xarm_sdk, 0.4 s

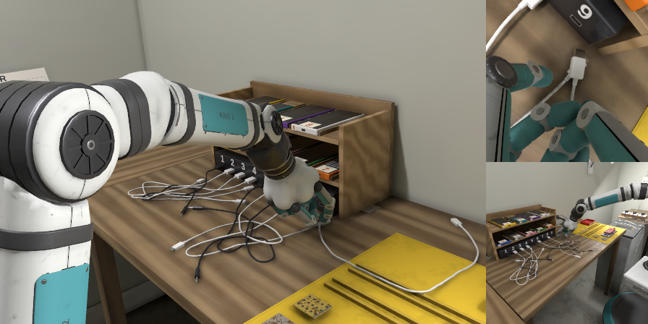R 608 292 32, 51 12 -85, 2 -99 -13, 31, tips 0 -35 146, -21 7 90, 13 18 147, 13 1 116, 11 -10 115. Base. Camera 103 -381 459, 45 83 -34, 86 -50 -7
arm.set_servo_cartesian([607.6, 292.3, 32.3, -171.4, -30.8, -3.2])
arm.set_gripper_position(165)
arm.move_thumb(0.0, -35.1, 145.8)
arm.move_index(-20.7, 7.1, 90.5)
arm.move_middle(13.0, 17.6, 146.6)
arm.move_ring(13.2, 0.8, 115.9)
arm.move_little(11.3, -9.7, 114.6)
base.move(0.0, 0.0, 0.0)

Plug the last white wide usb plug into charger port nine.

arm.set_gripper_position(133)
arm.move_thumb(0.0, -23.1, 145.8)
arm.move_index(-19.9, 6.5, 92.8)
arm.move_middle(12.0, 16.6, 146.6)
arm.move_ring(10.4, -14.1, 99.5)
arm.move_little(17.3, 4.3, 99.0)
base.move(0.0, 0.1, 0.0)
